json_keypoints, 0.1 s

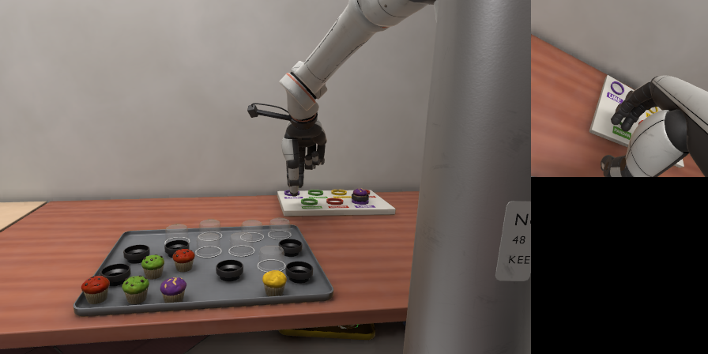R 731 193 908, 4 -1 -100, 99 -10 4, 54, tips 21 29 177, 34 104 178, 9 104 178, -14 57 94, -30 56 85. Base. Camera -215 249 1143, 97 2 -22, 3 -100 0
{"arm": {"points": [726.7, 194.7, 1027.7, 694.0, 197.2, 906.4, 767.9, 189.6, 909.2], "thumb": [21.0, 28.6, 176.6], "index": [34.1, 104.0, 177.9], "middle": [9.2, 104.4, 177.8], "ring": [-13.9, 56.9, 93.7], "little": [-30.2, 55.5, 84.5]}, "base": [0.0, 0.0, 0.000]}

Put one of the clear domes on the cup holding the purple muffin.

{"arm": {"points": [701.1, 239.6, 1024.5, 667.8, 244.0, 903.5, 741.5, 233.8, 905.7], "thumb": [21.1, 28.6, 176.6], "index": [34.1, 103.3, 177.8], "middle": [9.4, 104.0, 177.6], "ring": [-14.0, 57.1, 93.1], "little": [-29.8, 55.8, 84.4]}, "base": [0.0, 0.1, 0.000]}
